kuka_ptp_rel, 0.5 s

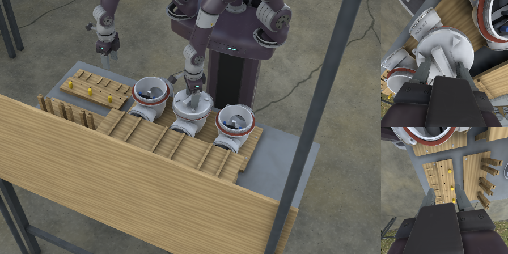R joints 34 9 49 94 0 29 -124, 337 -377 238, -1 0 -100, 100 0 -1, 50. L joints -37 25 39 99 0 17 166, 332 -16 184, 0 0 -100, 77 63 0, 64. Torso joints 832. Base. Camera 1574 491 1559, -61 -25 -76, -41 91 3

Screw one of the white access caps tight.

R: PTP_REL {A1 0.04, A2 0.05, A3 -0.01, A4 -0.05, A5 0.02, A6 0.02, A7 -0.06}
L: PTP_REL {A1 0.04, A2 0.05, A3 -0.08, A4 -0.05, A5 -0.11, A6 0.26, A7 0.08}
L: GRIP(16.1)
